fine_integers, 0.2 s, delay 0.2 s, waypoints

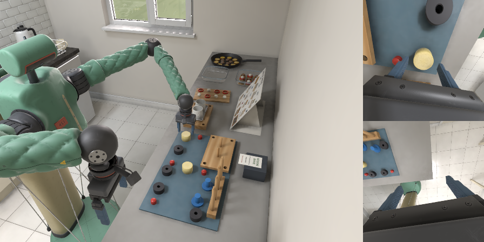R 653 -489 1311, 0 0 -100, 0 -100 0, 110. L 690 297 932, -1 0 -100, -99 13 0, 74. Base. Camera 935 -865 1900, -18 78 -60, 98 21 -3
65320,-48857,131142,-31402,-10,31,11000,69002,29725,93226,20708,-23560,-32,7397,0,0,0

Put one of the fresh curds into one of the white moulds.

65327,-48922,131112,-31409,-7,14,11000,68905,29874,93069,20747,-23614,10,7397,-6,-44,-2
